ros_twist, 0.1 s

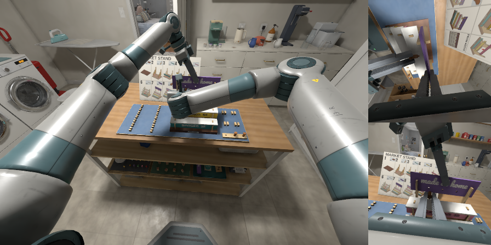R 717 40 1041, 94 -2 -34, -2 -100 0, 14. L 770 -12 1076, -1 -47 -88, 100 -1 0, 6. Base. Head 4 45. Camera 138 7 1393, 70 5 -71, 7 -100 0

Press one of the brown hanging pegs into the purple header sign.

right_twist: {linear: {x: 0.008, y: 0.003, z: 0.001}, angular: {x: 0.00, y: 0.00, z: 0.00}}
right_gripper: {position: 0.000}
left_twist: {linear: {x: 0.000, y: 0.000, z: 0.000}, angular: {x: 0.00, y: 0.00, z: 0.00}}
left_gripper: {position: 0.000}
cmd_vel: {linear: {x: 0.000, y: 0.000}, angular: {z: 0.00}}
head: {pan: 0.00, tilt: 0.00}
